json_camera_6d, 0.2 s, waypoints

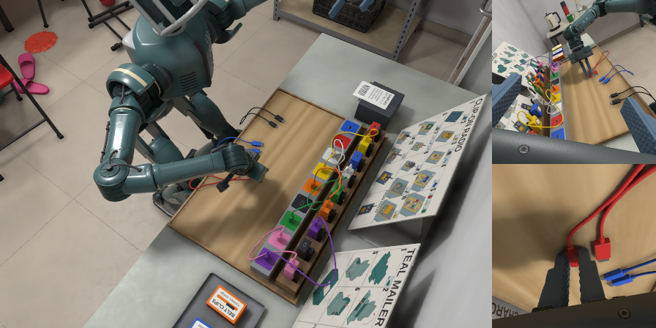R 28 21 1251, 27 16 95, -83 -47 32, 12. L 300 -454 1229, -58 77 -27, -56 -13 82, 110. Base. Camera 1081, 0 -55 -84
{"right": {"position": [0.028, 0.021, 1.251], "rotation": [-0.496, 0.868, -0.008, -0.825, -0.469, 0.315], "gripper": 0.012}, "left": {"position": [0.300, -0.454, 1.229], "rotation": [-0.591, -0.626, -0.509, -0.563, -0.132, 0.816], "gripper": 0.110}, "base": [0.000, 0.000, 0.000]}

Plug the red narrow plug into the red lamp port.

{"right": {"position": [0.030, 0.011, 1.239], "rotation": [-0.492, 0.871, -0.019, -0.830, -0.462, 0.313], "gripper": 0.000}, "left": {"position": [0.300, -0.454, 1.228], "rotation": [-0.590, -0.626, -0.510, -0.565, -0.132, 0.815], "gripper": 0.110}, "base": [0.000, 0.000, 0.000]}
